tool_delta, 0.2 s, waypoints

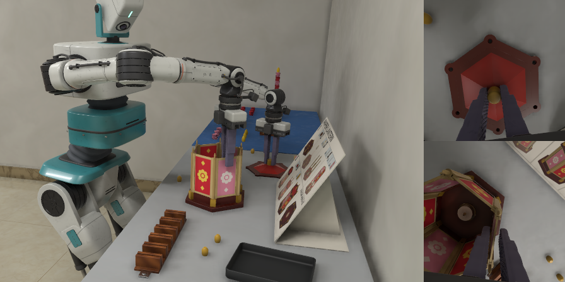R 60 402 1156, 0 100 0, 40 0 -92, 16. L 249 521 1509, 0 100 0, 80 0 -60, 21. Base. Camera 559, 1 28 96, 100 -3 0

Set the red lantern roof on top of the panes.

R500500498 L500500498500500500480 B500500500
